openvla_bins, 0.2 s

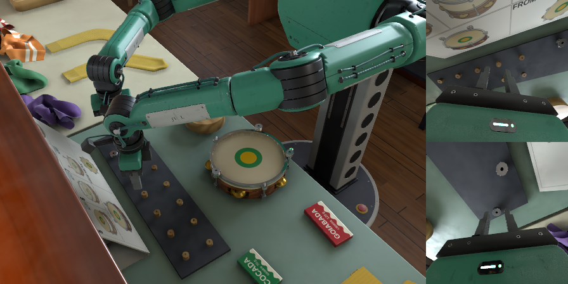R -286 -44 1233, 2 72 70, -97 19 -17, 33. L -189 91 1025, 1 70 71, -10 -71 70, 33. Base. Camera 877, -1 -71 -71

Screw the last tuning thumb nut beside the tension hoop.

129 134 134 128 128 128 77 128 128 128 128 128 128 77 128 128 128
